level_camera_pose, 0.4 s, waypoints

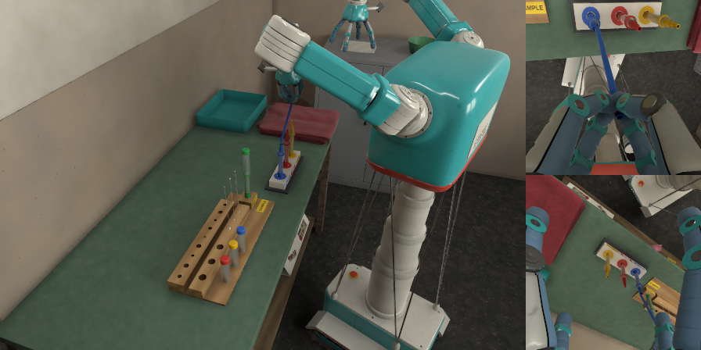R 302 426 1352, 0 100 0, -47 0 -88, 126, tips 0 -73 123, 72 0 123, 0 72 123, -72 0 123. L 87 547 1161, 11 98 16, -44 -10 89, 0, tips 0 5 122, 2 0 120, 0 -5 121, -12 0 125. Base. Camera 903, 0 59 81, 100 1 0
R575607588500600500453500412126t500500500i500500500m500500500r500500500 L522637540511598516456490589000t500500500i500500500m500500500r500500500 B500500500

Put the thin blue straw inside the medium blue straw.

L522639540511598516456490589000t501491495i482500486m496522484r530492478
